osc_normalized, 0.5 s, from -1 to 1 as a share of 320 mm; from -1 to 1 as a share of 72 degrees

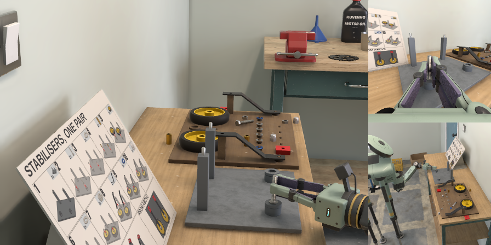R 681 300 71, 81 -59 1, -59 -81 -1, 8. Base. Camera 858 1385 551, 2 -95 -30, -100 -2 0

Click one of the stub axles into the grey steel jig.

[0.000, -0.002, -0.008, 0.000, 0.000, 0.000, 1.00, 0.000, 0.000, 0.000]
